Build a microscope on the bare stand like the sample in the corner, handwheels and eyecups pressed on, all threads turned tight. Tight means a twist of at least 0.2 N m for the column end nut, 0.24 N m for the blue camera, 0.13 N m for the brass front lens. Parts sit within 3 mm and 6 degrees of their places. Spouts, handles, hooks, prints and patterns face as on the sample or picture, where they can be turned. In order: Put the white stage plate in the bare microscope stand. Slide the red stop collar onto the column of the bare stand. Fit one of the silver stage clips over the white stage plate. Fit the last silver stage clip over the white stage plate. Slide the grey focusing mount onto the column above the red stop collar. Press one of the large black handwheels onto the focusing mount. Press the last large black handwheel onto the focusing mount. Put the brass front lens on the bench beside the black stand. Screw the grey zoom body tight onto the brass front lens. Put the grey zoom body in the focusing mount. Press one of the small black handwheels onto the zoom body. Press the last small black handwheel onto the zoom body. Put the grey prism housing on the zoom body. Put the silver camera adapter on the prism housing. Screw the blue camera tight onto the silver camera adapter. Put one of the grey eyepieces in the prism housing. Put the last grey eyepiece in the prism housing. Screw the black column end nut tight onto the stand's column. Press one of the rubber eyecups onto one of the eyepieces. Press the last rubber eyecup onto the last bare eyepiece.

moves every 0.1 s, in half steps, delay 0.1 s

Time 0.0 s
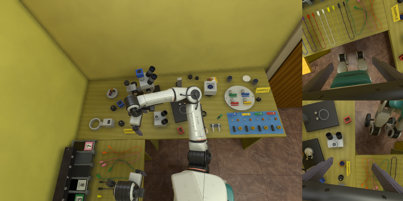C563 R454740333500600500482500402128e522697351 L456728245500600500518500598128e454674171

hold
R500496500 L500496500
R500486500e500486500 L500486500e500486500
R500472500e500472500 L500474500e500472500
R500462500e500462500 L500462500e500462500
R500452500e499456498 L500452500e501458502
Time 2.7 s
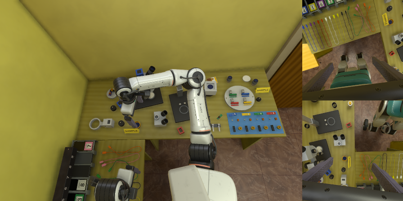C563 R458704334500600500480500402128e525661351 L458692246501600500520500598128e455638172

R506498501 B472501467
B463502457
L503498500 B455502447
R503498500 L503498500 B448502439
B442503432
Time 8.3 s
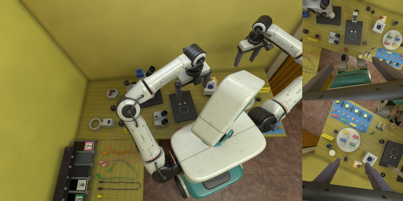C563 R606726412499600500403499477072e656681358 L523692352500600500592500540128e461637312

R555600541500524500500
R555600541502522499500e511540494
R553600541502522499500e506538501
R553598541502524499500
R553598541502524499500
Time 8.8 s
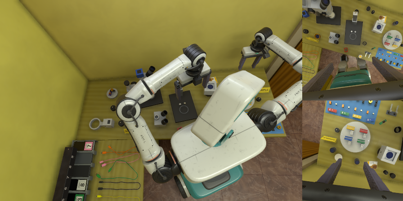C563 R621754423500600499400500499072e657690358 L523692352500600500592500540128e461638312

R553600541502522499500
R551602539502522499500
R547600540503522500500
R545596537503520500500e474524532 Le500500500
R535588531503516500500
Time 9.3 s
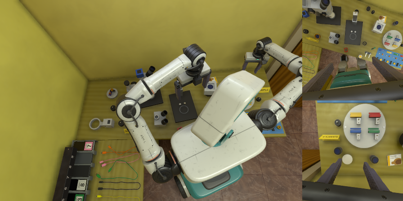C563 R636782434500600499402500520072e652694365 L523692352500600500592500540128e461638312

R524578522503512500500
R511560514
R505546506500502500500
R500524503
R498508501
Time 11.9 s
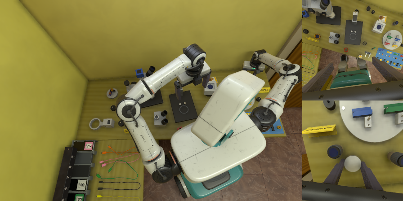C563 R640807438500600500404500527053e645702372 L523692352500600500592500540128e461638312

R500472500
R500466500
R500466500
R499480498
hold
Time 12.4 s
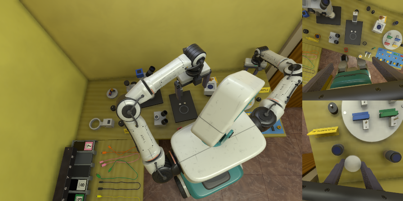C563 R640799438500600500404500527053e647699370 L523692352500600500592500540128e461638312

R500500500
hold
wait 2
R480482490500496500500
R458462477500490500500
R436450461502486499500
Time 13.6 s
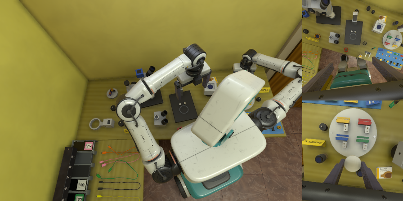C563 R610786417503600501400503502053e654694363 L523692352500600500592500540128e461637312

R410506405494470499500e490496510
R414506402493470500500
R410504405493472500500
R402502416493472500500
R389500435492470503500
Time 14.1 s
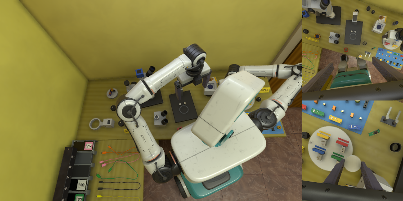C563 R585787392505600498403504475053e648693370 L523692352500600500592500540128e461638312

R379500455494470505500e409486572
R372502473496470505500
R371500484501470504500
R370500490501468504500
R370502492501468504500e380502540
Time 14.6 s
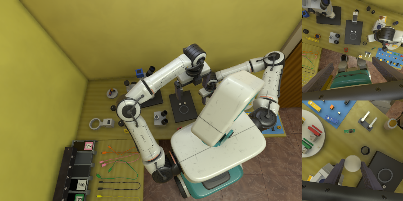C563 R550787385503600497415501448053e618691388 L523692352500600500592500540128e461638312

R372506488502468506500e380502527
R375510483505468506500
R393518480504472505500
R414528482502478503500
R446538488502486503500
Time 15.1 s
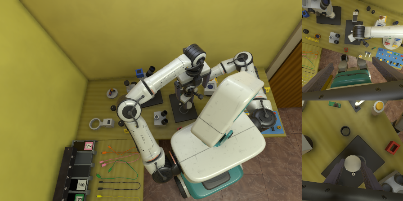C563 R520792380501600499432500427053e587695392 L523692352500600500592500540128e461638312

R475540494
R493526500500498503500
hold
hold
hold
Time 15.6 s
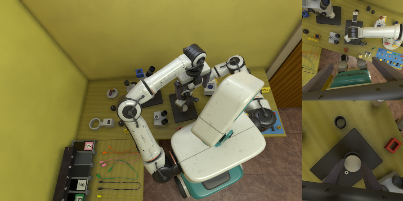C563 R516797379499600500434499424053e584699392 L523692352500600500592500540128e461638312

R502504499502500499500
R503510498
R503514498
R500516500
R500514500
R500510500
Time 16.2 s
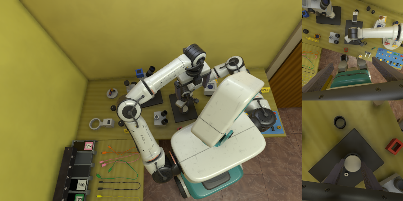C563 R517800379500600500434500425053e583701391 L523692352500600500592500540128e461638312

R500510500
R500510500
R500510500
R501508502
hold
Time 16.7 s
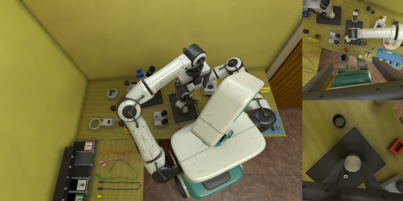C563 R517803379500600500435500424053e583702391 L523692352500600500592500540128e461638312

hold
R500502500500500500515
hold
R500500500
hold
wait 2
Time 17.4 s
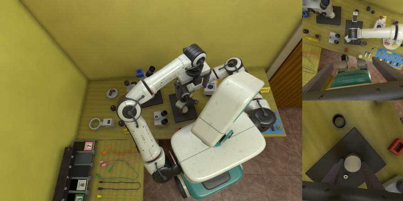C563 R517803379500600500435500424068e583702391 L523692352500600500592500540128e461638312

hold
hold
L492526493497500500460
L482558486497502500460e466510505
L473586480494502499460e455518506
L469602475494502499460e452528509
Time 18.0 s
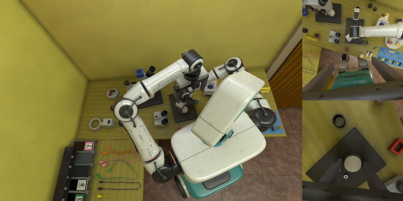C563 R517803379500600501434500424068e583702391 L519703350500600497592501539102e455641313

L470614477494500499460e456538511
L471620481496500501464e464538515
L475624484498500501500e473538518
R500500500 L479624486503498500500e480536520
L482624486e488534521
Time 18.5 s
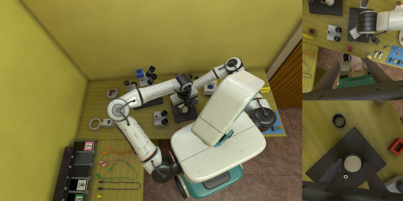C563 R517803379500600500435500424068e583702391 L512737344500600495592502540062e446651317

L485624484506500501500
L486624481507502500500
L486622481506502498500
L486622485504502499500e510546537
L490620493e522554543
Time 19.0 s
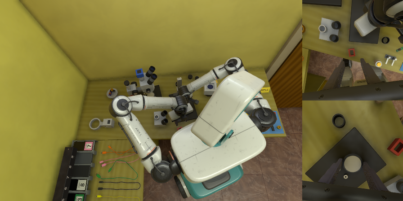C563 R517803379500600500435500424068e583702391 L508771340501600500592500539052e446663326

L496608501e527558542
L499592506
L501570504
L500550503
L500526503
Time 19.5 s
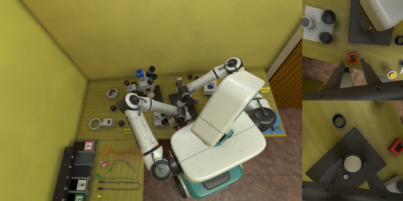C563 R517803379500600500434500424068e583702391 L508795340500600500592500538052e451677334

hold
hold
hold
hold
L502518499500502500500
L502534499
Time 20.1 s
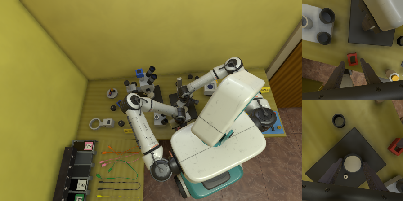C563 R517803379500600500435500424068e583702391 L508797340500600500593500538052e452679335

L502540499
L500540500501500502500e504538509
L500532500e496538505
L500524500e494530502
Le494518499
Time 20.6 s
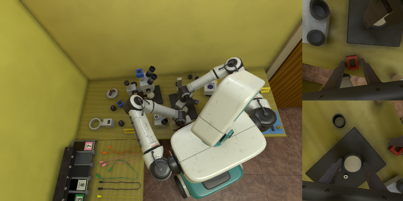C563 R517803379500600500434500424068e583702391 L508806340500600500593500537052e453688337

hold
L500500500
L500500500500500500460
L500500500500500500460
L500500500500500500460
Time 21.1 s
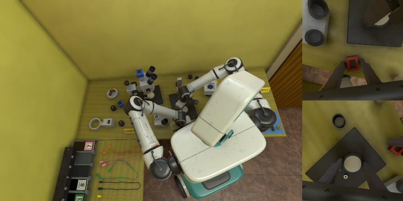C563 R517803379500600500435500424068e583702391 L508807340500600500593500537041e452689337

L500500500500500500460
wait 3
L500494500
L500488500
L500480500
L500472500
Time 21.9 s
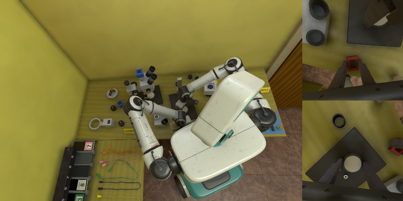C563 R517803379500600500434500424068e583702391 L508805340500600500593500538035e452687337

L500466500
L500466500
L500480500
L500494500
hold
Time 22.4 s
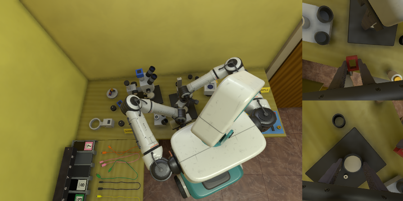C563 R517803379500600500434500424068e583702391 L508798340500600500593500537035e450683335

hold
R505474504498498501500 L489482496499494498500
R509448508498496501500 L478462491499488498500
R505430506 L486446495499494498500
R499426498498500501500 L500442503500502500500
R495436494500502500500 L512450506500506503500
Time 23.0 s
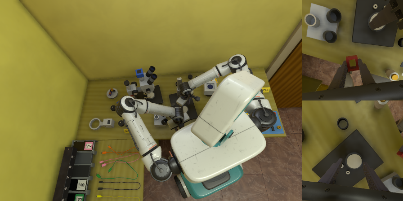C563 R518791380499600500436499423068e587695392 L505789339501600500591499542035e445675331

R495452494502504496500 L518466504500508503500
R496476495 L511484502
R497492500 L503496500500502500500
L500500500
hold
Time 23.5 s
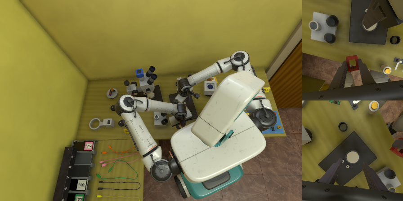C563 R517783379500600500434501425068e586691392 L508783340499600500593501537035e447673331

B500500499
B500500492
B500500478
L501500502 B500500462
R503500500 B500500448
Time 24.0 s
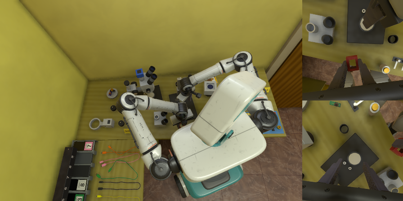C563 R523783380501600500430501429068e593691389 L512783342500600500595500532035e450673337

L503500500 B500500438
B500500433
R502500499 B500500431
B500500434
B500500440
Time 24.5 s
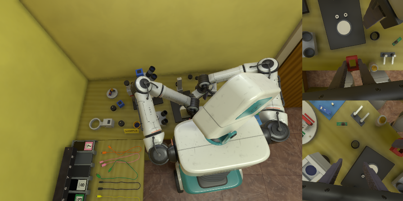C563 R549783382500600500414500449068e619691373 L529783348499600500600501507035e468673358

B500500450
R498500501 B500500463
B500500479
R497500500500500500500
R497500500 L497498500
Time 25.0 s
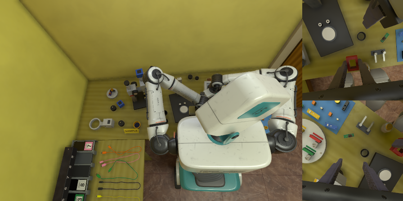C563 R561783381500600500409500459068e630691363 L537783349499600500600501495035e478673367

hold
L500500500
hold
hold
hold
L487478502503488498500
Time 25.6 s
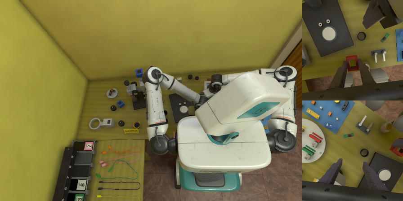C563 R561783381500600500409500459068e630691363 L537783349499600500600501495035e478673366

L472456509504474495500
L460440520502462493500
L457432532502454493500
L459436548501448494500
L464446562496444495500e435478463
